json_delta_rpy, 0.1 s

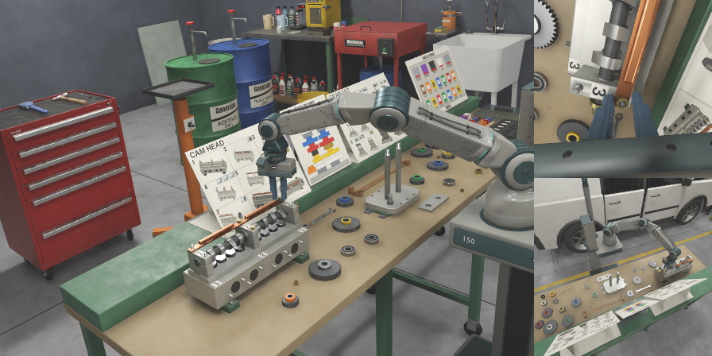R 397 -576 186, 0 0 -100, 36 -93 0, 20. Base. Camera 1463 513 906, -63 -67 -40, -70 71 -9

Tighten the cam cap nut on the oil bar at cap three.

{"arm": {"rotation": {"roll": 0.0, "pitch": 0.0, "yaw": 12.3}}}
